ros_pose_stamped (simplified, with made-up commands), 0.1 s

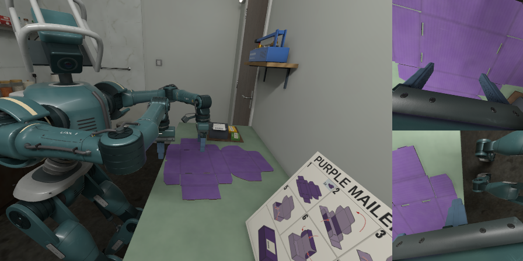R 344 47 104, -1 0 -100, -97 -23 1, 0. L 492 213 93, 1 0 -100, -22 98 0, 100. Base. Camera 549 -580 469, -10 93 -36, 99 12 5
right_pose: {position: {x: 0.3439, y: 0.0474, z: 0.1035}, orientation: {x: 0.783, y: -0.622, z: -0.004, w: 0.000}}
right_gripper: {position: 0.0000}
left_pose: {position: {x: 0.4919, y: 0.2127, z: 0.0926}, orientation: {x: -0.109, y: 0.994, z: 0.001, w: 0.004}}
left_gripper: {position: 0.1000}
base: {forward: 0.0000, left: 0.0000, turn_left: 0.000}

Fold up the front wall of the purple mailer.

right_pose: {position: {x: 0.3223, y: 0.0966, z: 0.0874}, orientation: {x: 0.783, y: -0.622, z: -0.005, w: -0.002}}
left_pose: {position: {x: 0.4918, y: 0.2126, z: 0.0927}, orientation: {x: -0.109, y: 0.994, z: 0.000, w: 0.004}}
base: {forward: 0.0000, left: 0.0002, turn_left: 0.000}
